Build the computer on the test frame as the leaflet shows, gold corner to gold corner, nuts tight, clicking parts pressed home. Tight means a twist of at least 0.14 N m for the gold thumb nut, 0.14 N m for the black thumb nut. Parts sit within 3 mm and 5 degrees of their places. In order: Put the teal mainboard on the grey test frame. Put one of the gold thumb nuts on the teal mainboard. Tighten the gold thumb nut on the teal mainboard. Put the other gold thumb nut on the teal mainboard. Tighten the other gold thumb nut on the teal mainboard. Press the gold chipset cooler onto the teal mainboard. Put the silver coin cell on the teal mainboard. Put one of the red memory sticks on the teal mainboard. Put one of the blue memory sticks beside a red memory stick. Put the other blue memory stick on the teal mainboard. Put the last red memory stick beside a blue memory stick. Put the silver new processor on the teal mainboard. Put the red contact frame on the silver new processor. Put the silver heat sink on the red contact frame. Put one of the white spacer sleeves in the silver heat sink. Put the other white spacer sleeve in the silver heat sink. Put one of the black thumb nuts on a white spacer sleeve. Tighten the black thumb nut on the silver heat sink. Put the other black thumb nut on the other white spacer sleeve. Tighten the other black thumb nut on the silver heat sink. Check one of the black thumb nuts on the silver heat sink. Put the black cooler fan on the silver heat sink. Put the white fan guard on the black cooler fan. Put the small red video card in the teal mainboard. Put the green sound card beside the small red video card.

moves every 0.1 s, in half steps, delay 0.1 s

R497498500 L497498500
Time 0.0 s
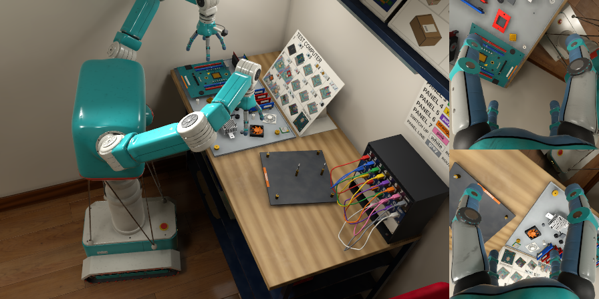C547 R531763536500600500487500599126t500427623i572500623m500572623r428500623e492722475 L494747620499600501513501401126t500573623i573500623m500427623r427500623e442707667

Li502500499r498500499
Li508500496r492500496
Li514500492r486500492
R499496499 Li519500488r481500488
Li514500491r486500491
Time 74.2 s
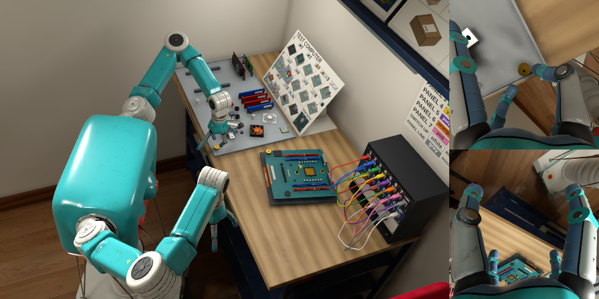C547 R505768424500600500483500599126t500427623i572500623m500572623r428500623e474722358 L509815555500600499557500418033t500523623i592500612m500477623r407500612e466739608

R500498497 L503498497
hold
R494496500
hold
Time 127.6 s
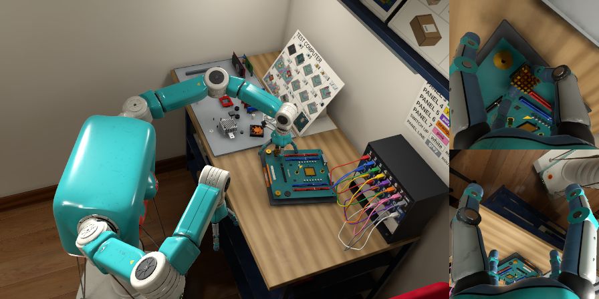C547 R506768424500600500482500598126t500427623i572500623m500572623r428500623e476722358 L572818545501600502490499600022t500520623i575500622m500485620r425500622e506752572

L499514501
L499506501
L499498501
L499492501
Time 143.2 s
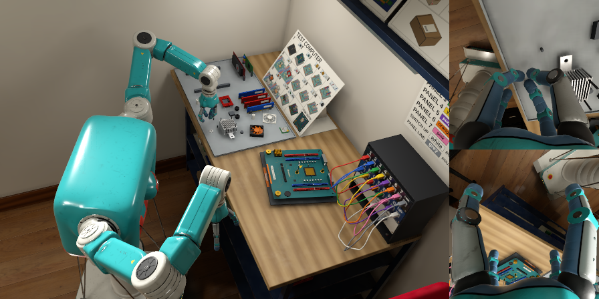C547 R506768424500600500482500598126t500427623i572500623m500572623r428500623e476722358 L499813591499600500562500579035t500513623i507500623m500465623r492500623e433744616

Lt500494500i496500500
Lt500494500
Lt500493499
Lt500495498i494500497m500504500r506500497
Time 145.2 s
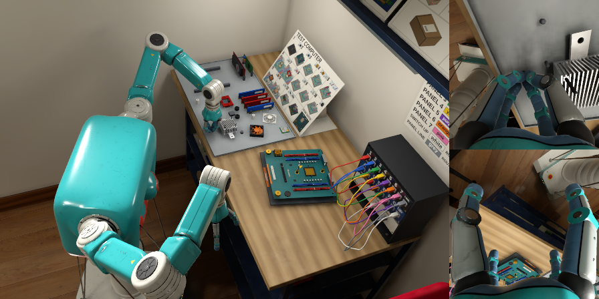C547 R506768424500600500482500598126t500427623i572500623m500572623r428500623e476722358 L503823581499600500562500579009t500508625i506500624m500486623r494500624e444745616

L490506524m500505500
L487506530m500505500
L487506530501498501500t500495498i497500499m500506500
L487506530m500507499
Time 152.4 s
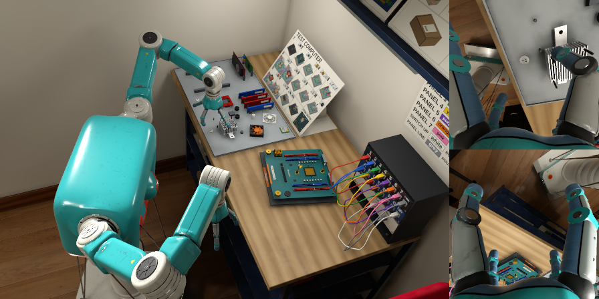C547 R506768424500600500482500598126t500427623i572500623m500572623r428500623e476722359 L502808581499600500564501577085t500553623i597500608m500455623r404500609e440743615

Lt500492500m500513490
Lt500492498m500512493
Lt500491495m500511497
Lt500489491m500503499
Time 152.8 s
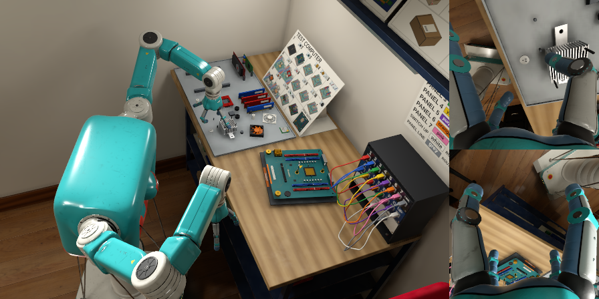C547 R506768424500600500482500598126t500427623i572500623m500572623r428500623e476722359 L502808581499600500564501577059t500543623i597500608m500471612r404500609e440743615

Lt500488490m500504499
Lt500490493
Lt500492497
Lt500494499
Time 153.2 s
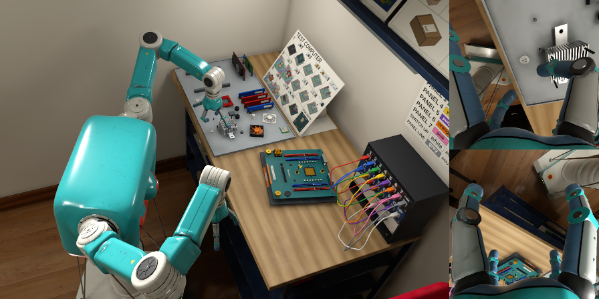C547 R506768424500600500482500598126t500427623i572500623m500572623r428500623e476722359 L502808581499600500564501577039t500529612i597500608m500476611r404500609e440743615

L500502500t500506503m500502500
L500520500t500504501m500501500
L499538501t500497499
L499544501501500499500t500493498
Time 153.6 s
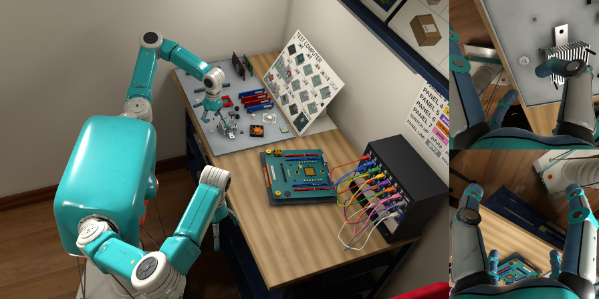C547 R506768424500600500482500598126t500427623i572500623m500572623r428500623e476722358 L503810581499600500564501577037t500529613i597500608m500478611r404500609e441744616

L497546500
L497546500
L499544499
L500536500
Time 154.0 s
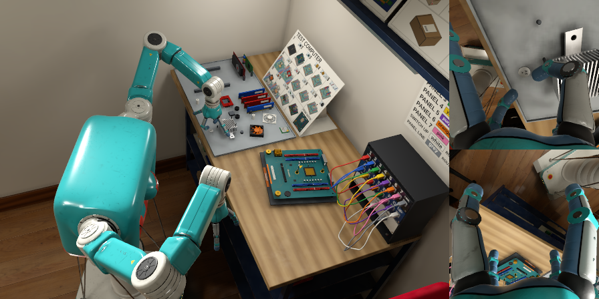C547 R506768424500600500482500598126t500427623i572500623m500572623r428500623e476722358 L502821581499600500564500577031t500522611i597500608m500478611r404500609e443745616

L499526501
hold
L500504497t500497501m500505500
hold
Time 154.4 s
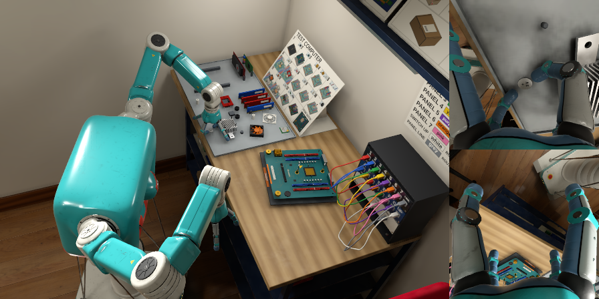C547 R506768424500600500482500598126t500427623i572500623m500572623r428500623e476722358 L502827581500600501564500577030t500521610i597500608m500478611r404500609e445746616

Lt500497500
Lt500496500m500505500
Lt500496500m500505500
Lt500495500m500505500
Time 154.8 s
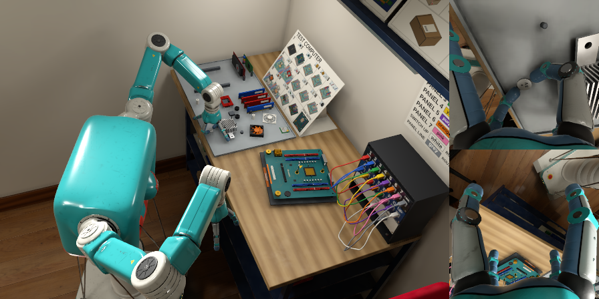C547 R506768424500600500482500598126t500427623i572500623m500572623r428500623e476722358 L502827582500600501564500577022t500519611i597500608m500483611r404500609e445746616

Lt500495499m500499500
Lt500495499m500498500
L500498497t500499499m500501500
Lt500500499i499500501m500505498r501500500
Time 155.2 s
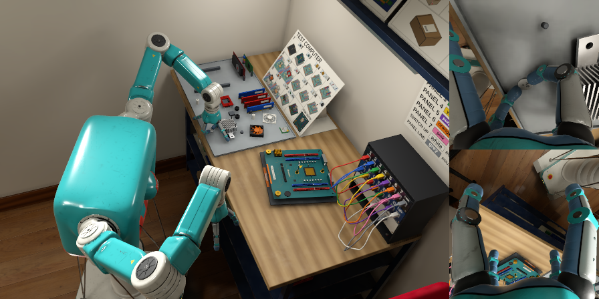C547 R506768424500600500482500598126t500427623i572500623m500572623r428500623e476722359 L502827581500600500564500577015t500514611i597500608m500485611r404500609e445746616

Lt500499498i496500503m500508496r503500503
Li494500505r505500504
Li495500504m500506497r505500504
Li495500504
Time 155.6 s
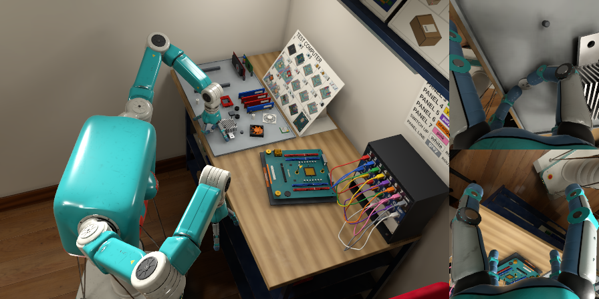C547 R506768424500600500482500598126t500427623i572500623m500572623r428500623e476722359 L502827581499600500564500577015t500514611i593500611m500486611r408500612e445746616

Li495500504r505500504
Li494500504
hold
L501490501
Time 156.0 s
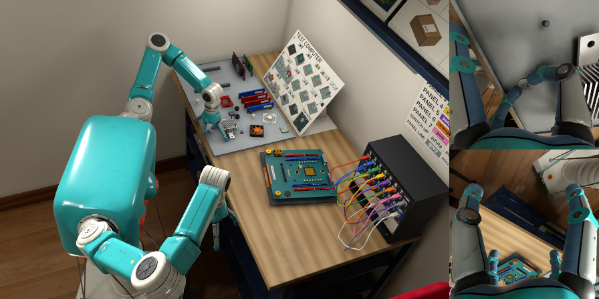C547 R506768424500600500482500598126t500427623i572500623m500572623r428500623e476722359 L502827581500600500564500577015t500514611i587500616m500486611r409500613e445746616

L501468501i497500502
L500446500500500500500i496500502
L499432499t500498499i498500501m500503498r500500499
L499428499i500500499r498500499
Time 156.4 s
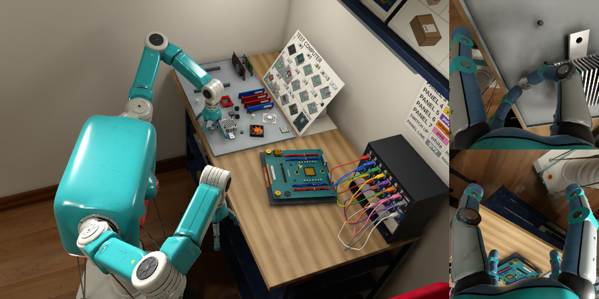C547 R506768424500600500482500598126t500427623i572500623m500572623r428500623e476722359 L502821581500600500564500577015t500515611i583500618m500487611r413500616e443745616

L500436500i503500498r497500498
L497452500i504500498
L497474500
hold
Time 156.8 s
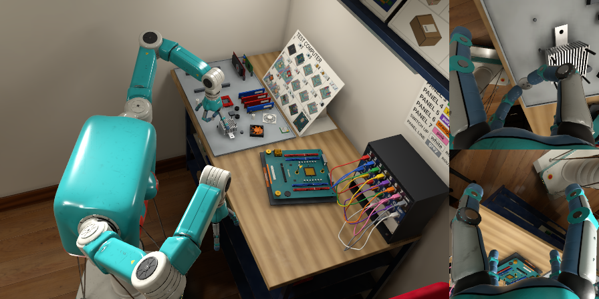C547 R506768424500600500482500598126t500427623i572500623m500572623r428500623e476722359 L502808581500600500564500577015t500515611i584500617m500487611r411500615e440743615

hold
hold
hold
B502500500
B512500497
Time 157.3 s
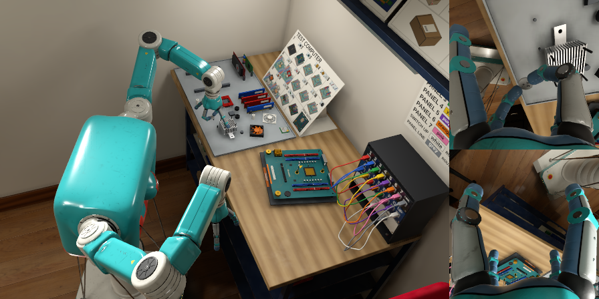C547 R506768424500600500482500598126t500427623i572500623m500572623r428500623e476722359 L502807581500600500564500577015t500515611i586500617m500487611r411500614e440743615

B527500494
B539500489
B545499487
B544499487
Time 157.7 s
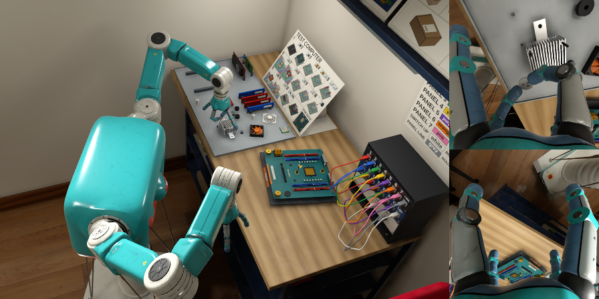C547 R517768423500600500483500598126t500427623i572500623m500572623r428500623e486722357 L514807580500600500565500576015t500515611i586500617m500487611r411500614e452743615

B536499493
B521498498
hold
hold
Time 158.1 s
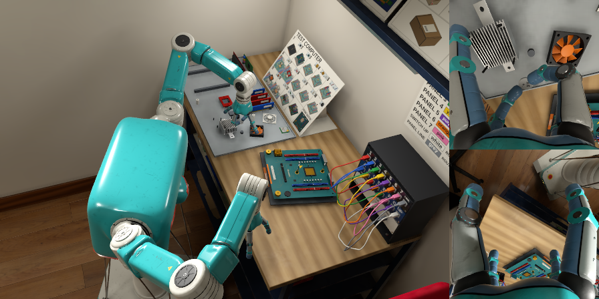C547 R531769419500600500486500599126t500427623i572500623m500572623r428500623e496722355 L533808576499600500567500574015t500515611i586500617m500487611r411500614e472743613

hold
hold
hold
hold
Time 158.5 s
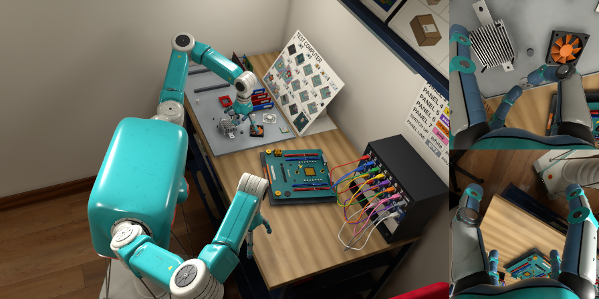C547 R531769419500600500486500599126t500427623i572500623m500572623r428500623e497722355 L533808576499600500567500574015t500515611i586500617m500487611r411500614e472743613

hold
hold
hold
hold
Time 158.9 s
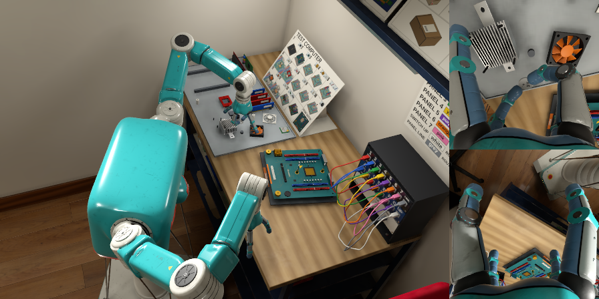C547 R530768419500600500486500599126t500427623i572500623m500572623r428500623e497722355 L533807576500600500567500574015t500515611i586500617m500487611r411500614e472743613

L511496477500498500500 B500500500
L525498452500494500500
L539498426500492500500
L546496408500490500500
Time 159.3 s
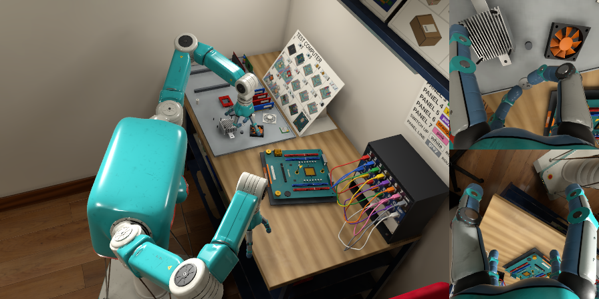C547 R530768419500600500486500599126t500427623i572500623m500572623r428500623e497722355 L535808571500600500565500576015t500515611i586500617m500487611r411500614e477744612

L550496398500490500500
L555496396499490499500
L555496396499488499500e604502440
L553496395500488500500
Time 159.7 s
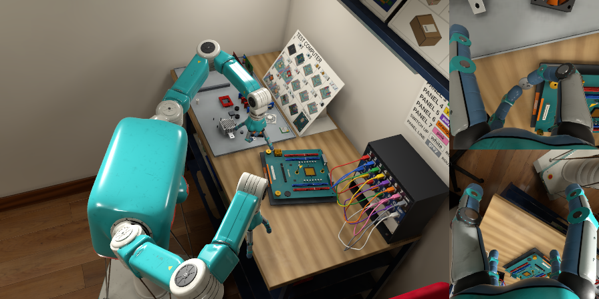C547 R530768419500600500486500599126t500427623i572500623m500572623r428500623e497722355 L547807550499600500560500580015t500515611i586500617m500487611r411500614e501746605

L553496395500488500500
L553498395499488499500
L553496398499490499500
L552496396499490499500
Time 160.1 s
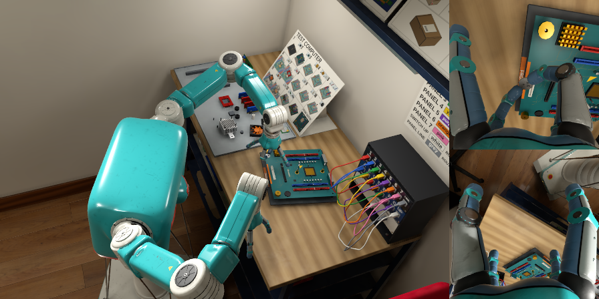C547 R530768419500600500486500599126t500427623i572500623m500572623r428500623e497722355 L560807527499600500552500586015t500515611i586500617m500487611r411500614e522747588

L552496396499488499500
L552500399500488500500
L543516413500492500500
L532534436500494497500m500505497
